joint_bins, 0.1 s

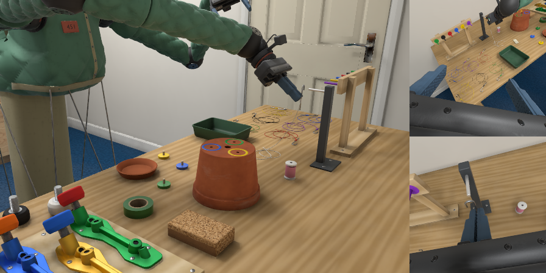R joints 99 28 -110 91 -137 66 -88, 1001 -95 178, 76 -15 -63, -20 -98 0, 2. L joints 33 54 -3 134 -106 79 -14, 655 309 374, 67 -51 -54, -73 -56 -38, 110. Torso joints 635. Camera 1203 -1101 413, -40 85 -34, 90 43 2

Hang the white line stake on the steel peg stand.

128 128 128 128 128 128 128 0 128 128 128 128 128 128 128 255 128
